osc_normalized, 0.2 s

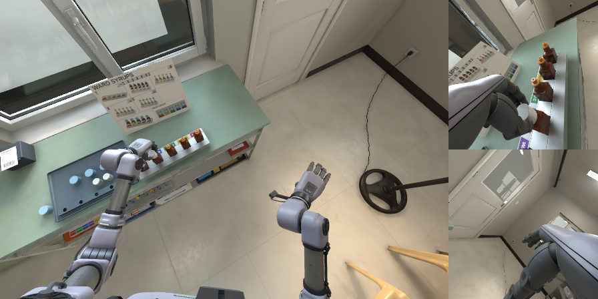R 390 -303 244, 37 -38 -85, 75 -42 51, 96, tips 15 -12 123, 26 105 124, 5 106 125, -16 106 122, -40 102 103. L 461 385 130, -1 2 -100, -98 19 1, 26, tips 15 -26 124, 22 -67 125, 5 -67 125, -12 -41 57, -27 -39 52. Base. Camera 216 6 916, 36 4 -93, 10 -99 0

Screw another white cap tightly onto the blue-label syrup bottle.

[0.000, 0.000, 0.000, 0.000, 0.000, 0.000, -1.00, 0.000, 0.000, 0.000, 0.000, 0.000, 0.000, 0.000, 0.000, 0.000, 0.000, 0.000, 0.000, 0.000, 0.000, 0.000, -0.001, 0.000, -0.002, -0.006, -0.003, -0.601, 0.77, 0.000, 0.000, 0.000, 0.000, 0.000, 0.000, 0.000, 0.000, 0.000, 0.000, 0.000, 0.000, -0.001, -0.005, -0.010, 0.000, 0.000, 0.000]
